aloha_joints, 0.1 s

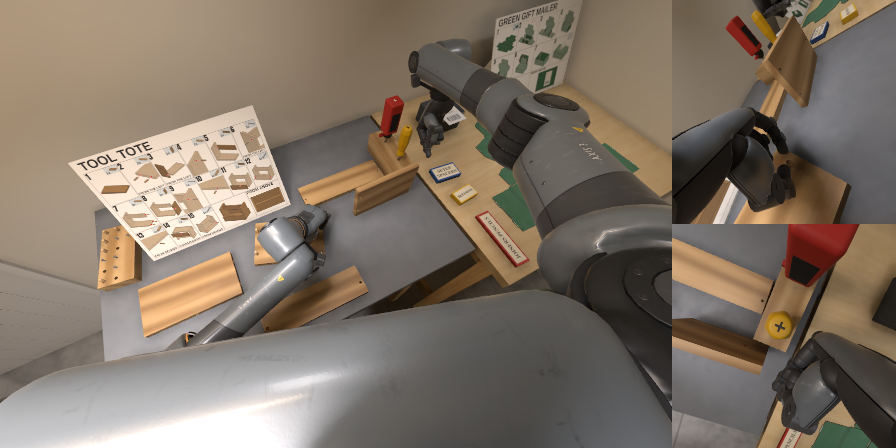R joints 64 39 -65 37 85 -98 9, 574 -353 158, -85 2 -52, 52 1 -85, 0, tips 23 44 80, 24 47 124, 6 44 75, -13 40 67. L joints 1 22 -53 109 -6 -54 26, 435 -6 45, 9 0 -100, -82 56 -8, 4, tips 17 -32 108, 25 -61 109, 6 -44 75, -13 -40 66. Torso joints 843. Base. Head -9 62. Camera 113 -11 698, 46 -7 -89, -16 -99 0
[0.017, 0.391, -0.921, 1.905, -0.099, -0.946, 0.459, 0.05, 0.017, -0.032, 0.108, 0.025, -0.061, 0.109, 0.006, -0.044, 0.075, -0.013, -0.040, 0.066, 1.122, 0.682, -1.132, 0.641, 1.490, -1.705, 0.149, 0.00, 0.023, 0.044, 0.080, 0.024, 0.047, 0.124, 0.006, 0.044, 0.075, -0.013, 0.040, 0.067, 0.843, 0.000, 0.000, 0.000, -0.159, 1.089]

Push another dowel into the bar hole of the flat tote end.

[0.031, 0.411, -0.909, 1.946, -0.017, -1.018, 0.439, 0.04, 0.017, -0.032, 0.108, 0.025, -0.061, 0.109, 0.006, -0.044, 0.075, -0.013, -0.040, 0.066, 1.123, 0.680, -1.132, 0.638, 1.489, -1.705, 0.148, 0.00, 0.024, 0.044, 0.080, 0.024, 0.047, 0.124, 0.006, 0.044, 0.075, -0.013, 0.040, 0.067, 0.843, 0.000, 0.000, 0.000, -0.159, 1.089]
